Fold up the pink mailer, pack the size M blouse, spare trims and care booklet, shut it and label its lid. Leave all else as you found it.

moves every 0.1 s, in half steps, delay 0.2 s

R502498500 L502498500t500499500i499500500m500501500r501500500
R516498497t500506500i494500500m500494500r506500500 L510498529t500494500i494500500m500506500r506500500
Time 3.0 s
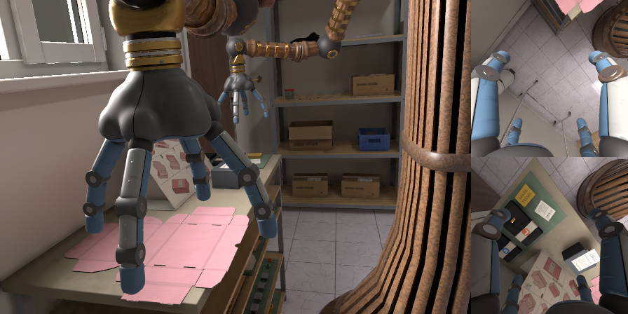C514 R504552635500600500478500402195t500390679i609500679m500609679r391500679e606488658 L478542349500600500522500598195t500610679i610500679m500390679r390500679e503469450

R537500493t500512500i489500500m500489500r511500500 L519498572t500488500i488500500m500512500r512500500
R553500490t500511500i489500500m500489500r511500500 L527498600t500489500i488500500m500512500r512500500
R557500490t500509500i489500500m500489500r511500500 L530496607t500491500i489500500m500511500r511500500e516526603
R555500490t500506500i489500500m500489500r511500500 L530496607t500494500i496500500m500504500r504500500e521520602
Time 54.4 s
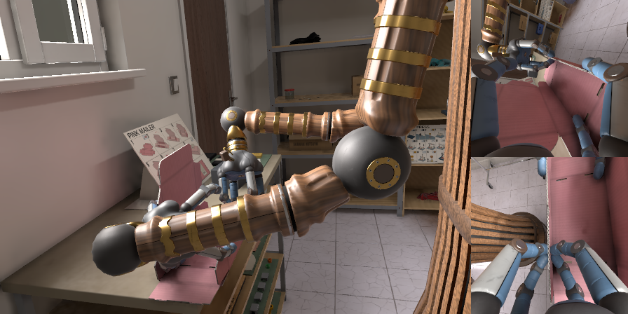C514 R500598481499586449455545577011t500485675i514501674m502515676r487500674e603539490 L471587443533530589578544456171t500596678i594500679m500405679r407500679e547537378

R514458521508498527500t500499503i508499504m497507503r496500504 Lt500497501
R512456525506494527500i505499503m498505503 Lm501501500
R508464523506488525500t500502501i501500501m499501501r499500501 Lt500496501
R507476519508482523500t500505497i487500495m500488495r509500495 Lr456506482
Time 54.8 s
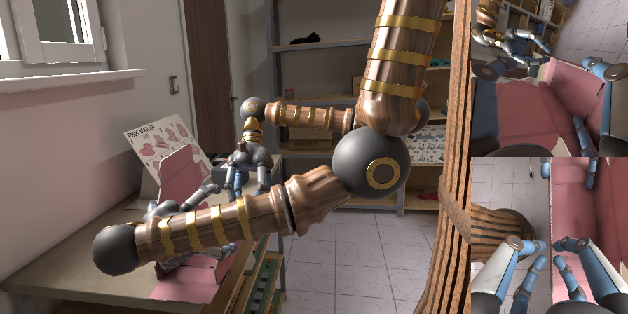C514 R502592484482587454446530578028t500478678i525500678m500525678r478500678e615538485 L471587443534530589578544456172t500597679i594500679m500406678r407500679e547537378

R505486514509476521500t500502500i498500500m500498500r501500500 Lt500496501
R505492514509472519500t500503501i497500501m500494501r502500502 Lr456507482
R503494512511470517500i500500503m500500503 Lt500496501
R503496512511470517500t500502501i497500501m500497501r503500501
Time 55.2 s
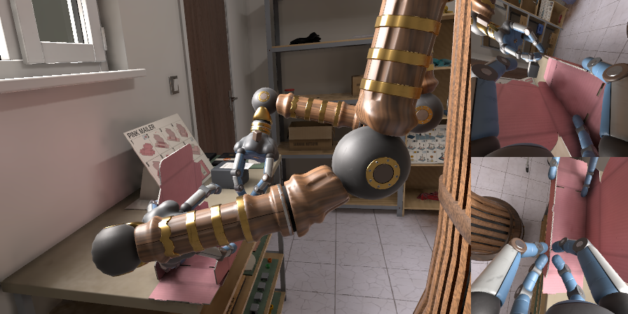C514 R503587488474586456430515570018t500483678i520500677m500520677r482500677e619538484 L471587443534530589578544456171t500596679i594500679m500405678r407500679e547537378

R503496512511470517500i495500500m500496500 Lm501501501
R503496512511470517500t500509495i488500493m500487493r513500493
R503496512509470517500t500500499i497500500m500497500r501500500 Lt500496500
R503496512509470519500t500498501 Lm500501500
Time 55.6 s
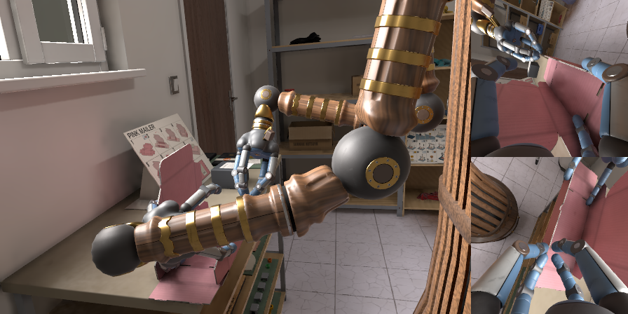C514 R504586491472586457415499553014t500484679i518500679m500518679r484500679e620538484 L471587443534530589578544455170t500595679i594500679m500405679r407500679e547537378

R503496512511470519500 Lr457507482
R505494512511470517500t500499501
R503494510509470517500
R503496512509470517500 Lr457507483
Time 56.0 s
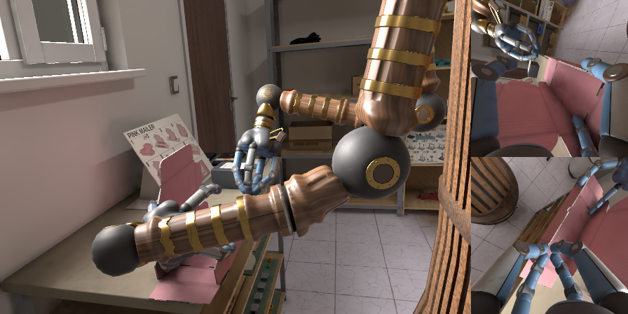C514 R505585494471585457406484531012t500484679i516500679m500516679r485500679e621538485 L471587443534530589578544456170t500594679i594500679m500405679r407500679e547537378

R503496512511470517500
R503496512511470519500
R503496512509470519500
R503496512509470517500 Lt500497501
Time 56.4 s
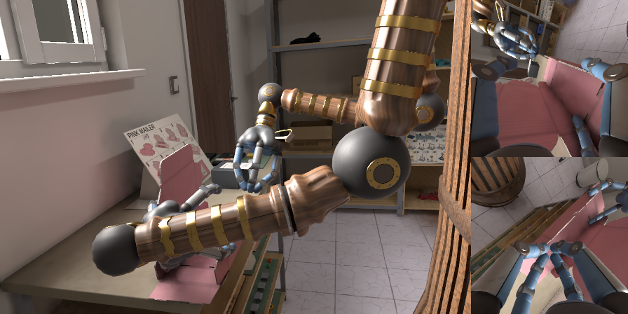C514 R506583496470585456405470507012t500484679i516500679m500516679r485500679e621538486 L471587443534530589578544456170t500594679i594500679m500405679r407500679e547537378

R503494512511470517500
R503494512511470517500 Lr458508483
R503496512511470517500
R503496512511470519500
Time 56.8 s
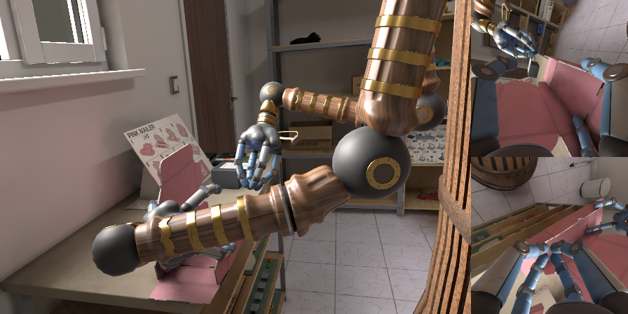C514 R506582499469584455411457483012t500484679i516500679m500516679r485500679e622538487 L471587443534530589578544456170t500595679i594500679m500405679r407500679e547537378

R501496508507478515500
R500498504504490506500
hold
R500500500
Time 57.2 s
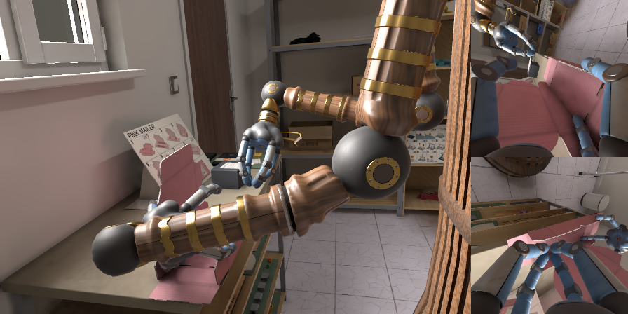C514 R507581501467583455422449464012t500484679i516500679m500516679r485500679e622538487 L471587443534530589578544456170t500595679i594500679m500405679r407500679e547537378

hold
Lr458508484
Lr459508484
R502500500
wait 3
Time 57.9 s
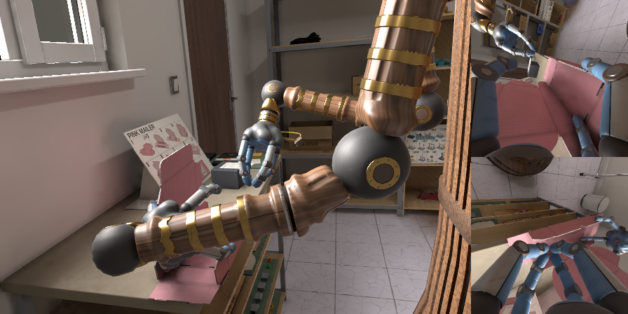C514 R507581501467583455422450464012t500484679i516500679m500516679r485500679e622537487 L471587443534530589578544456170t500595679i594500679m500405679r407500679e547537378

R466514526490496497500
R432528553482494493500
R417534566479494490500
R419534566479494492500
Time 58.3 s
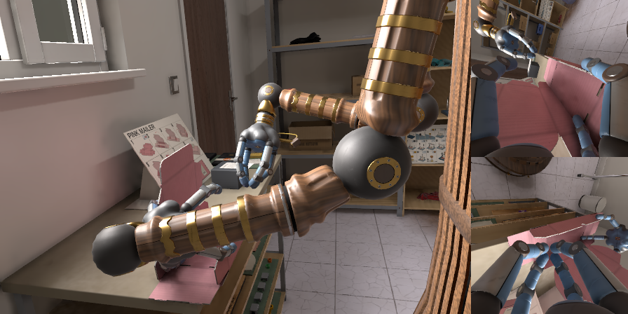C514 R500584506470581449421449465012t500484679i516500679m500516679r485500679e610539491 L471587443534530589578545456169t500594679i594500679m500405679r406500679e547537378

R419532562480492493500 Lt500498500m500500501
R422532556483492491500
R425532541485494489500
R428532527487496489500 Lm500501500r458507483
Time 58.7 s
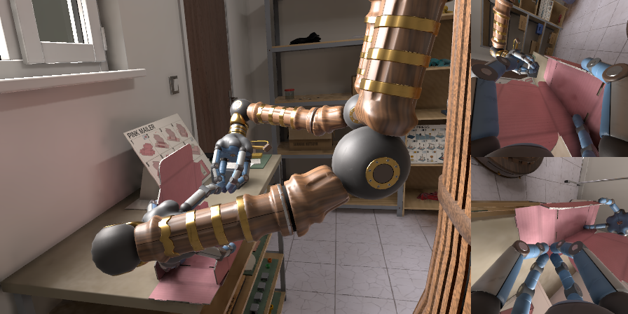C514 R483591520479572434420448469012t500484679i516500679m500516679r485500679e580536503 L471587443533531589578544456170t500595679i594500679m500405679r407501679e547537378

R431530511489496489500
R436528495491494487500
R443526482493494487500 Lm500500499
R456522467497496492500
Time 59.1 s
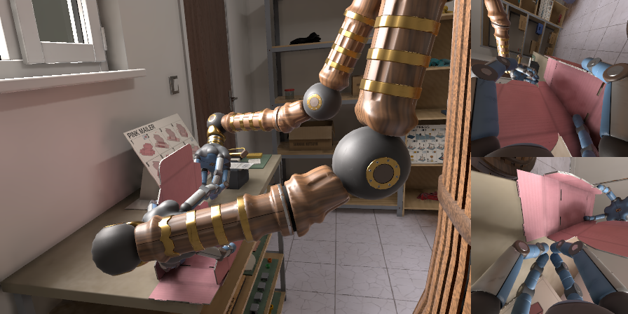C514 R468598523488565425417452471012t500484679i516500679m500516679r485500679e557526515 L471587443533531589578544456170t500595679i594500679m500405679r407501679e547537378

R473516454500498494500
R494510449 Lt500497501r457506483
R510504453
R529502464504502504500
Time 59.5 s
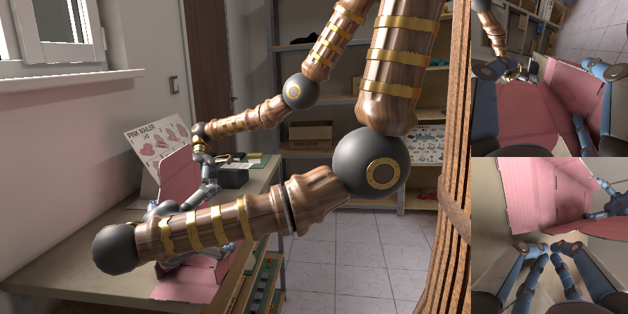C514 R461602514493564424416455470012t500484679i516500679m500516679r485500679e549522515 L471587443533531589578544456170t500595679i594500679m500405678r407500679e548537378

R542498477505504508500
R551496482503508514500 Lr457506482
R554498480501510518500
R548498475502510522500i501498500
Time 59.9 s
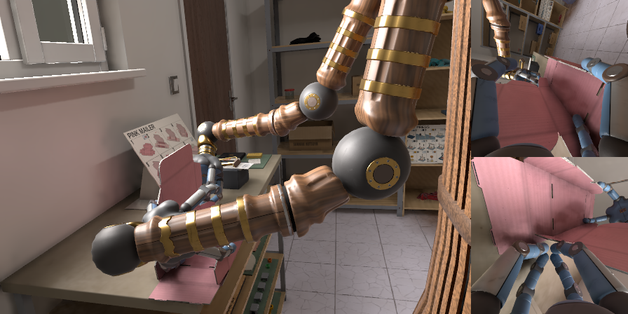C514 R469601508487567426417452471012t500484679i515501679m500516679r485500679e564531506 L471587443534530589578544456170t500595679i594500679m500405678r407500679e547537378

R536498473504510526500i502498500 Lm500501501
R526500472510512527500
R520500471516514525500
R516498469522514524500 Lr457506482
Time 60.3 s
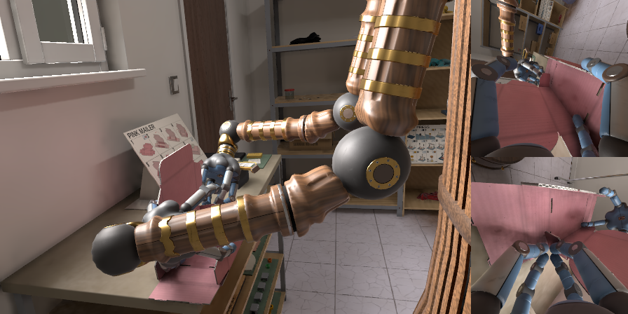C514 R476601503470567432425439474012t500484679i515500678m500516679r485500679e586537498 L471587443534530589578544456170t500595679i594500679m500405679r407500679e547537378

R513498465524514522500i502500501m502501500
R507498464527514520500 Lt500498500
R502498466529512516500
R499498466531512514500i500501501
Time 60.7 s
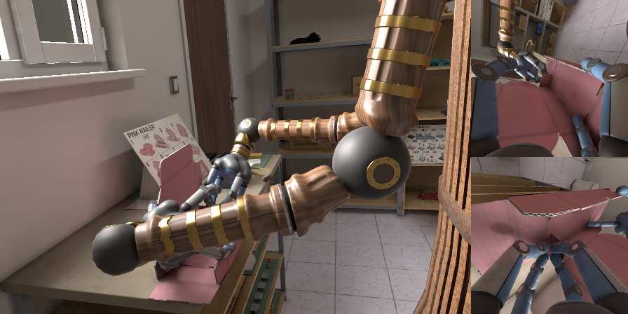C514 R478601497453572449432433470011t500484679i516499679m499515678r485500679e607539493 L471587443533531589578544456169t500594679i594500679m500406679r406500679e547537378

R495498464531512512500i499501500 Lm501500500
R489500463533514510500m502502501
R481502462533514510500m502503501 Lr457507482
R475502464531512512500
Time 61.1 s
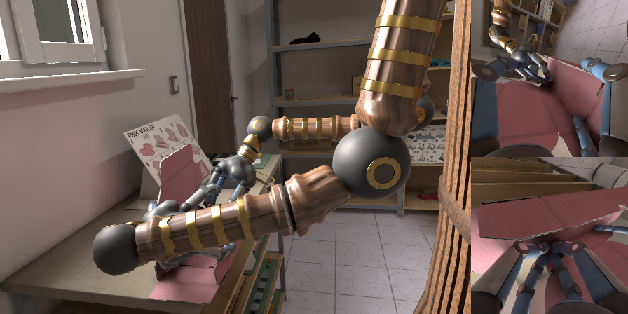C514 R477600490443577471434436460010t500484679i516500679m499514678r485500679e618538490 L471587443533531589578544456169t500595679i594500679m500406679r406500679e547537378

R474500468527510514500m501503501
R483500483515506509500 Lm500499499
Rm500502501
R500500500
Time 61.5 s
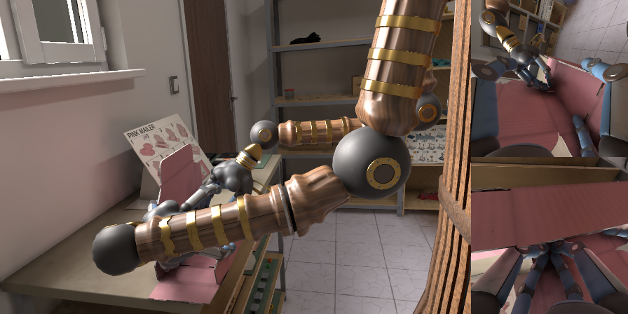C514 R472601484435576490436439453012t500484679i516500679m501516679r485500679e621538489 L471587443533530589578545456170t500595679i594500679m500405679r406500679e547537378

Rm499501501
hold
Rm498501501
R504500506496500498500 Lm500501500
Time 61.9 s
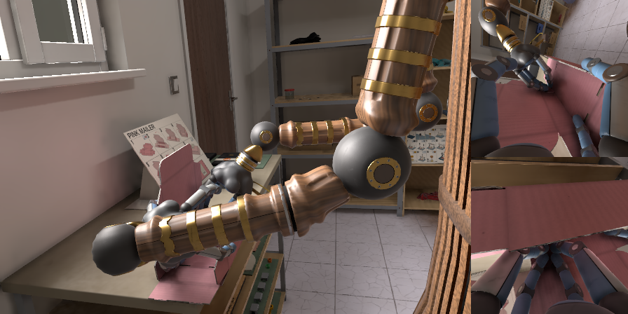C514 R472601484435575490436439453013t500484679i516500679m501517679r485500679e621538489 L471587443533531589578545456170t500595679i594500679m500405678r406500679e547537378

R518498521484494493500m498500501
R534492535475490488500m499500500 Lm500501501
R547484542471488484500m499499500
R559476546471488482500m500499499
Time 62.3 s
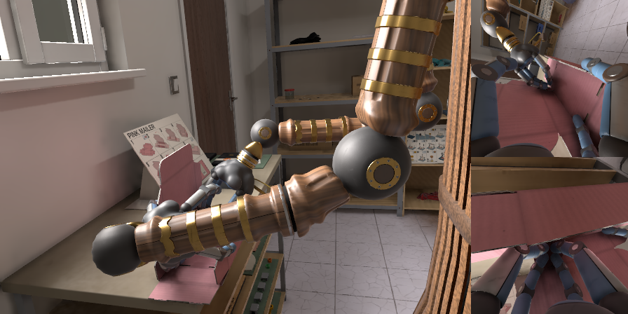C514 R476600488439577480435437457013t500484679i516500679m499517680r485500679e621538489 L471587443533530589578545456170t500594679i594500679m500405678r406500679e547537378

R566466551473488482500 Lt500499500
R572462553477488482500
R574466552481488489500m501500500
R575476544484488497500
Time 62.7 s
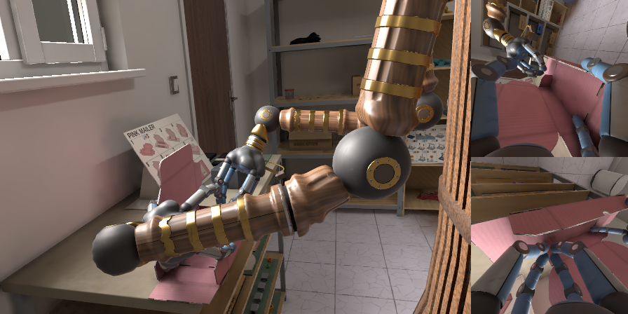C514 R490593498451578461430438463012t500484679i516500679m499516679r485500679e622538490 L471587443533531589578544456170t500595679i594500679m500405679r406500679e547537378

R572490529488484505500
R567502513491482513500
R564516497495480520500 Lt500498501
R555526486496478522500 Lm499501500
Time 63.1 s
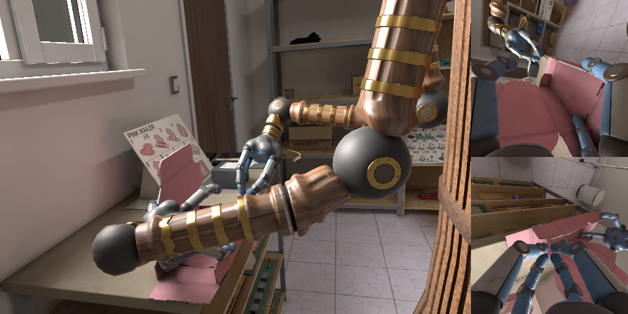C514 R506590504453572449437432462012t500484679i516500679m500516679r485500679e629536489 L471587443533531589578544456170t500595679i594500679m500405679r406500679e547537378

R538536481497484518500
R518540479497490512500 Lr457508482
R495540482498494504500 Lt500497500
R477534488500494500500 Lm501500500
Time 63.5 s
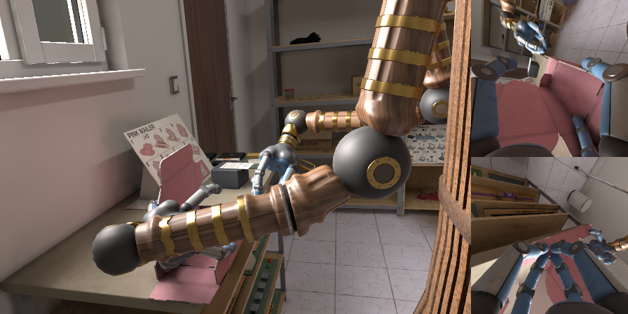C514 R514597500451564441452424457012t500484679i516500679m500516679r485500679e636534488 L471587443533530589578545456170t500595679i594500679m499406679r406500679e547537378

R464522497504490500500
R458510505506486498500
R457500509509482493500
R457496509511484487500r499501500
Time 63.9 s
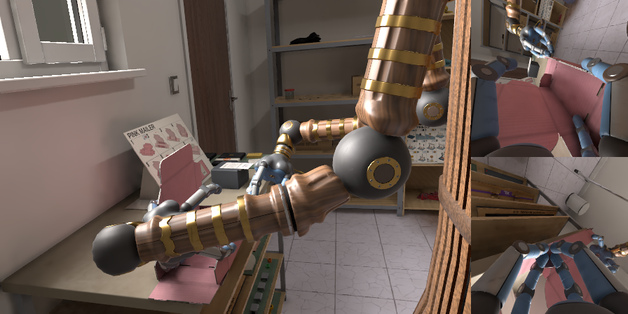C514 R508602499455565439455424452012t500484679i516500679m500516679r485500679e627537490 L471587443533530589578545456169t500595679i594500679m500406679r406500679e547537378

R458494503512490479500 Lr458508483
R460494495512498471500 L502516500
R465492489512506469500r497502502 Lm501500500
R467490486512512469500m497504502r497502502
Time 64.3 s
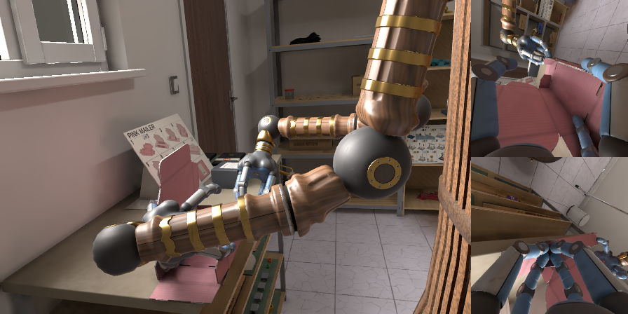C514 R500601500470575441449435443008t500484679i516500679m502512677r486499678e612539494 L471587443533530589578545456170t500594679i594500679m499405679r406500679e547537378

R471492480514516471500m497507503
R474492476516518471500m497511505r499500500 Lt500500501
R476494472516518471500m497516508 Lm502502500
R474494466516518471500m498521511 Lt500501500
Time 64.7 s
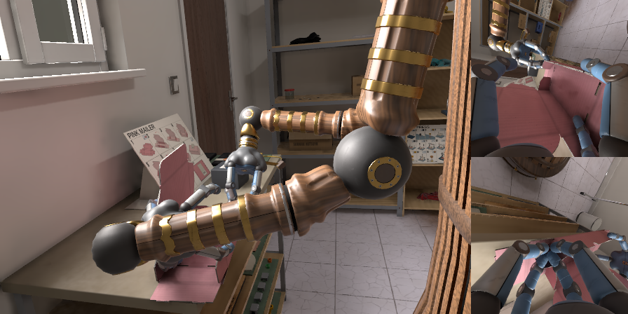C514 R495599499481585451430453445000t500484679i517500679m500503671r483500679e604539494 L470587443532531589577546456169t500593679i594500679m499404679r404499679e548537378

R475494460518516473500m498526513r501500500 Lr461510483
R477494456520514473500m499526512 Lr463511484
R480496446520510475500m501528512r502500499
R485498437520504479500i504505502m503529512 Lt500501500m502502500r466512485
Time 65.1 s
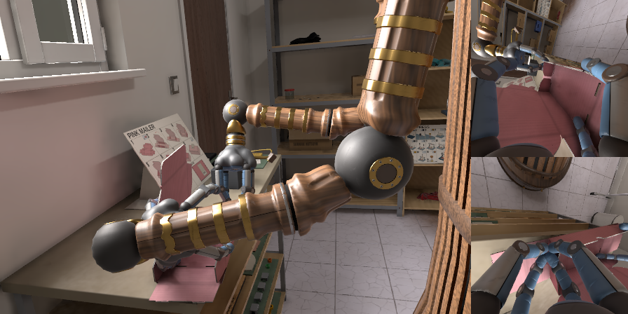C514 R492598494494593464417476451002t500483679i513493677m497505673r482500680e596539493 L470586443531533589577546456170t500594679i594500679m500405678r401498678e548537378

R491500433517500481500i505506502m504532513 Lt500501500m501502501r469514487
R497502438515500485500i505507503m505534514 Lr471515489
R497502456509498491500i505508503m505537515 Lm500502501r473516490
R497504480500498498500i506509503m506540516 Lr475517490
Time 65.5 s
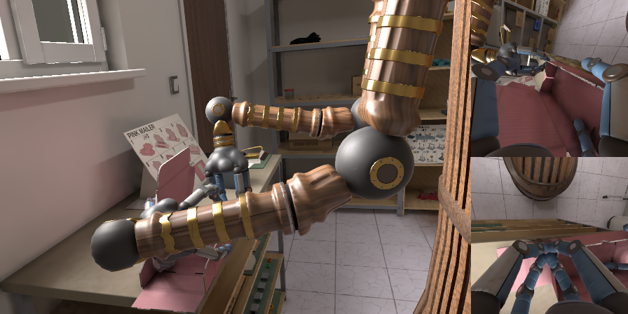C514 R491597485507597476413494451001t500483679i513494678m495504672r481499680e589538492 L469586442530532590577548457171t500595679i594500679m501405679r397495676e548537378

R495498514491500509500i508511504m505522506 Lr475518490
R496490534487502517500i508512504m505508502 Lr476518491
R499478542487504519500i505513502m503493498 Lm499502501r477519491
R509468543489504519500i503511501m499478493 Lr479520492
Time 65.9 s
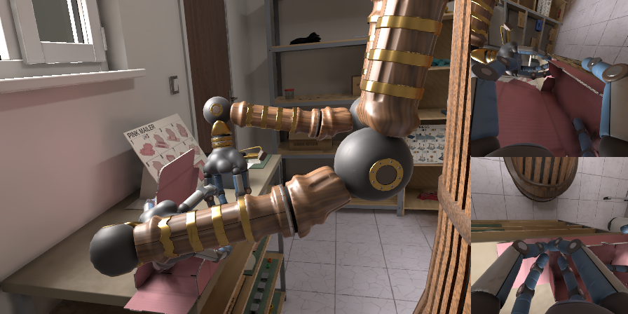C514 R490596486502596472414488450039t500484679i517497680m502543688r484500679e591538492 L469587442530531590577548458170t500595679i594500679m501405679r398495677e548537377

R523462540491504519500i498500499m498476492 Lt500499501i496500501m499504501r494513499
R535464539492504521500i496496498m498482493 Lt500494501i489500502m499510501r510507503
R549470538492506525500i496494498 Lt500488502i482500502m500517502r520505504
R550478534494506526500 Lt500488501i483500501m500517501r518505502
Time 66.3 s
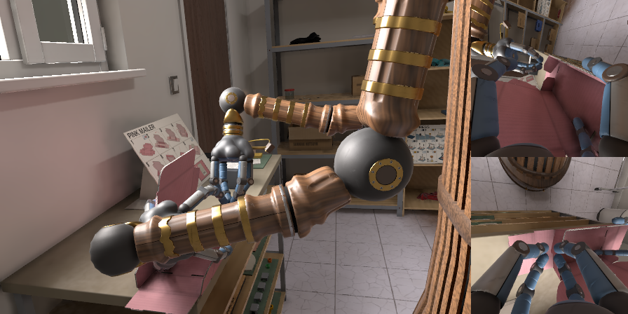C514 R493589494487593466416471454016t500484679i518503680m501520681r484500679e602539493 L470587442531532590577547457166t500595680i591500680m500409680r404495679e548537378

R531488518497502516500 Lt500492500i491500500m500513501r507502500
R512496505 Lt500498499i499500499m499507499r502500499
Lt500500499i505500499m498504499r497500499
Lt500502499i507500499m498501499r495500499
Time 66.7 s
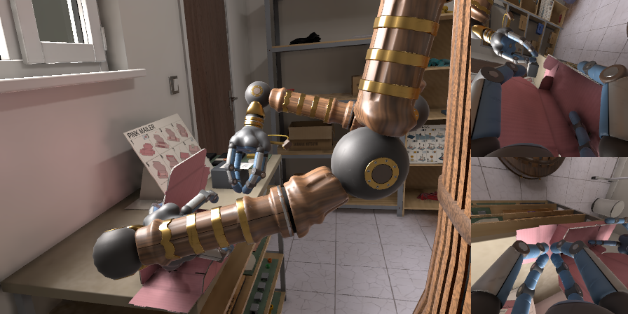C514 R499585499475590464419460457012t500484679i516500679m501516679r484500679e615539493 L471589444534530589578544456151t500586680i576500680m502416680r419500681e547537378

Li507500499m498500500r494500499
Lt500501500m499499500r492500499
R504500498 Li504500500m499499500r492501499
R504502498 Lt500501500i503500500m500499500r492501499
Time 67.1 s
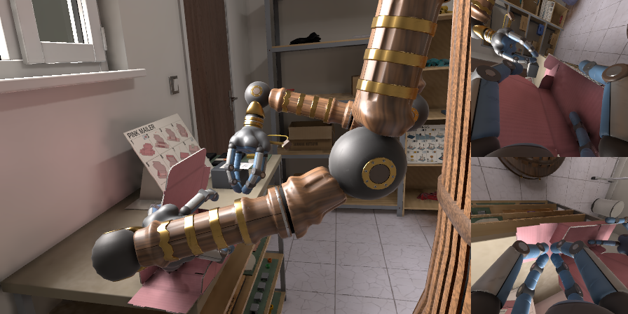C514 R499585499475590464419460457012t500484679i516500679m501516679r484500679e615539493 L471589443534530589579543456155t500589679i584500679m500414679r418499680e547537378

Li503500500r492501499
R502500500 Lm501499500r491501499
hold
hold
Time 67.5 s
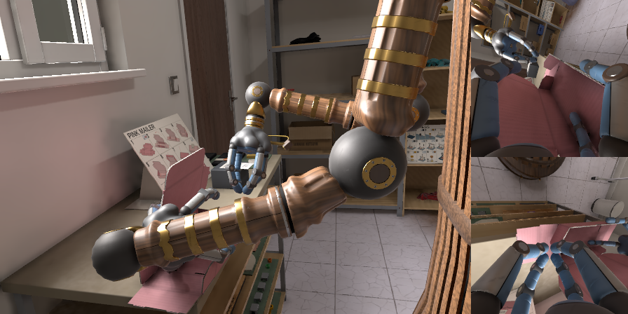C514 R500586498475590464419460457012t500484679i516500679m501516679r484500679e615538493 L471589443534530589579543456158t500591679i587500679m500413679r417499681e546537378

R475524514496508496500 Lr492501498
R452548529495514492500 Li501500500
R456560527496512494500
R473562516498508496500
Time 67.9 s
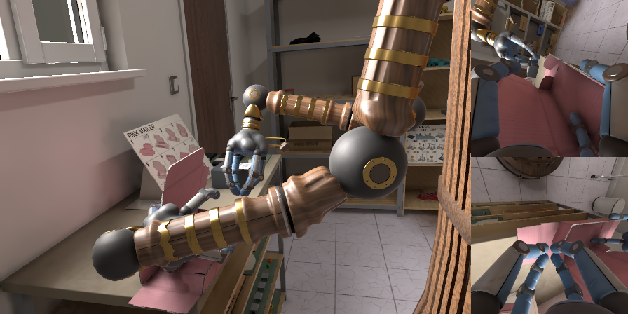C514 R494591501476590463416462462012t500484679i516500679m501516679r484500679e609539493 L471589443534530589579543456159t500591679i587500679m500412679r416499680e546537378

R489554507
R500542502
R504532498
R502522498 L502500500
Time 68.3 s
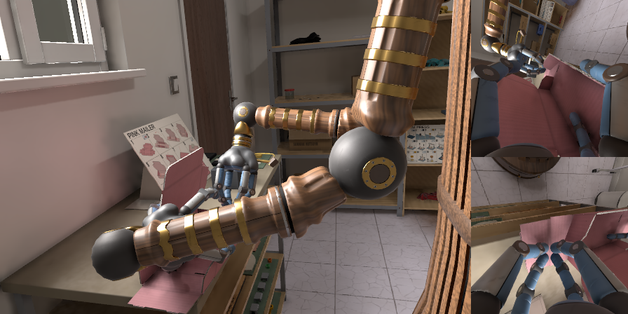C514 R491603504477590462414463465012t500484679i516500679m501516679r484500679e604539494 L471589443534530589579543456160t500591679i587500679m500412679r417499680e547537378

R502514498t500498501 L500494500
Rt500496502 L498488500r494501499
Rt500494503 L496486500t500499500r499500500
Rt500493504r498498502 L492486497t500501500m500499500r503499501
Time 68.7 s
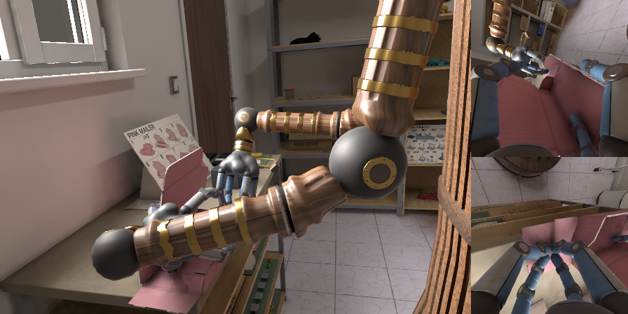C514 R491605504477590463414463465008t500489676i516500679m501516679r486502678e605539494 L471588443534529589579542456160t500591679i587500679m500412679r413499679e546537378

Rt500492504r497497502 L485490491500502502500i502500500m500498500r503499501
Rt500491505 L479494486502506504500t500502500i503500500m500497500r501500500
Rt500490505 L475498486502508504500t500502500i504500500m500497500r498500500
Rt500489505r496497502 L475498486500508504500t500504500i506500500m500493500r493500500
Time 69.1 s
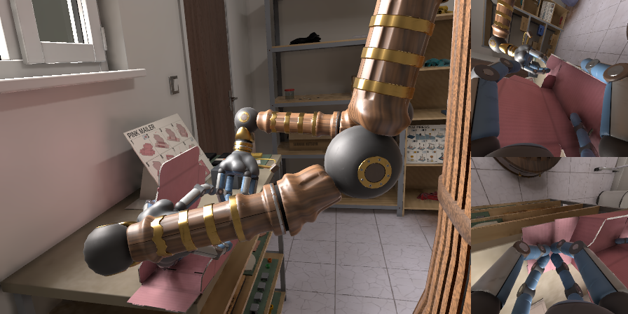C514 R491605504476590463414463465008t500488676i516500679m501516679r486501678e605539494 L468586442536529589578544454164t500594678i589500679m500410679r415499680e543536378

Rt500489506 L481500487500506504500t500504501i506500500m500492500r490501500
Rt500488506r496497503 L487502491500506502500t500503500m500492499r492501499
Rt500488506r495497503 L490506495i503500499m500494499
Rt500487507 L494508500498502500500t500498500r497501499
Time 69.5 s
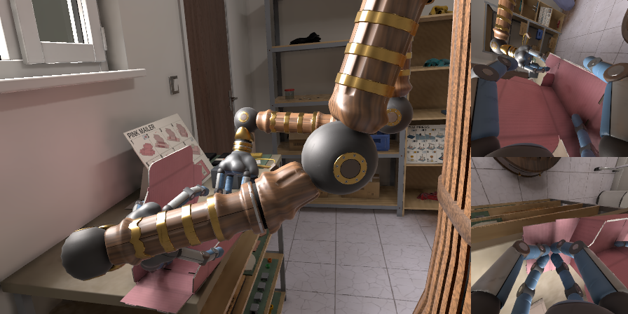C514 R490605504476590463414463465009t500488677i516500679m501516679r486500678e605539494 L463586439540529587575545451178t500600679i595500680m500402679r406499680e535534379

Rt500486507 L498512502498500498500m499499500
L498512502498500498500t500497501
Rt500485507r494498503 Lt500497501m499502500r494502499
Rt500484507 Lt500497501r490503498
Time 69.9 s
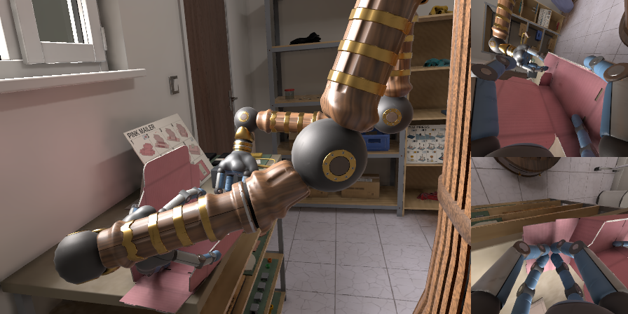C514 R490604504476590463414463465009t500487677i516500679m501516679r486500679e605539494 L462588439540530586575543450181t500599678i597500679m500399678r411498680e532533379

Lt500497501m500503501r488504498
Rt500483507 Lt500497501r486504497
Rr493498503 Lt500496501m501502501r485505497
Rt500482507 L506498502502500500500t500496500r483505496
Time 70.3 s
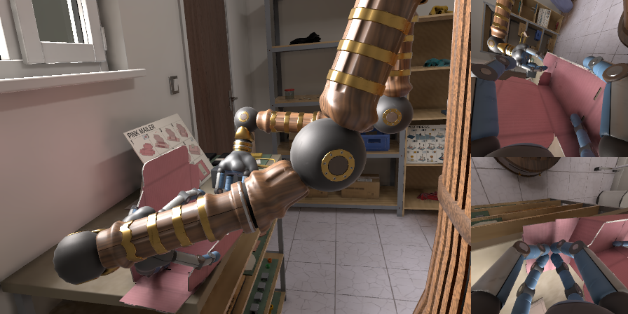C514 R490604504476590463414463465010t500487678i516500679m501516679r485499679e604539494 L462588439541530586575543450177t500598679i597500679m499401679r411498680e532533379

Rt500482508r493499503 L508492503504500504500m501502500r482505495
Rt500482508 L510488501504500506500r482505495
Rt500481508r492500503 L508488499504500506500r483504495
L506492498r487503497
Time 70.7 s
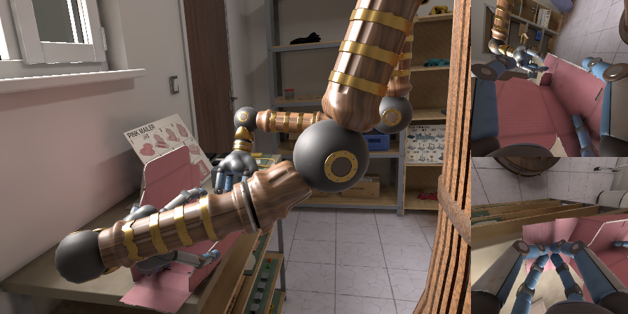C514 R490604504476590463414463465011t500486678i516500679m501516679r485499679e605539494 L463586439540530587573546450173t500596679i597500679m500403679r403501678e534534379

Rt500481508 Lr491502498
Rt500480508 Lt500499500r494501498
Lr495501499
Rr494500503 Lt500500501r496501499
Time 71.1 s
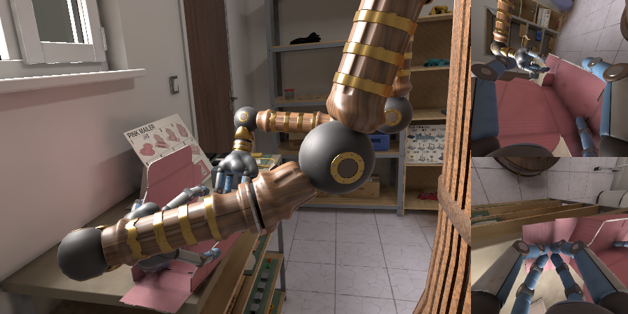C514 R490604504476590463414463465011t500486678i516500679m501516679r484499679e605539494 L463585439540529587573548451173t500596679i597500679m500403679r397502677e535534379

Lr497500500
Lm501500500r499500500
Rr494501503
Lr501500500
Rr495501503 L500494500500504504500t500498500i495500501m500504501r505499502
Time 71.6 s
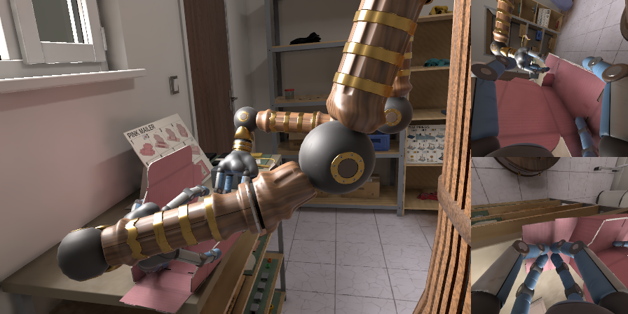C514 R490604504476590463414463465011t500486678i516500679m501516679r484499679e605539494 L463585438540529587573548451175t500597679i597500679m500403679r398501678e535534379

L498490500500508504500t500494501i490500502m499510502r512499503
L494492502500508502500t500491501i485500502m500515502r517499503
Rt500481508r495501502 L492496503i489500501m500511501r512500502
L492498505t500495500i495500500m500505500r505500500
